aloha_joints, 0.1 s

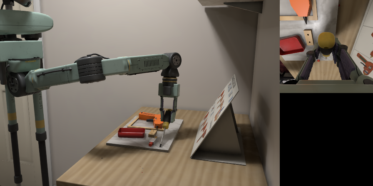R joints -1 102 -93 71 -83 99 -36, 734 333 96, 5 -15 -99, 96 30 0, 31. Torso joints 608. Camera 1294 -687 449, -56 80 -21, 82 57 0
[-0.012, 1.786, -1.618, 1.245, -1.444, 1.725, -0.626, 0.26, 0.608]

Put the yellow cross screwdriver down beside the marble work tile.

[0.014, 1.722, -1.609, 1.281, -1.454, 1.632, -0.609, 0.01, 0.608]
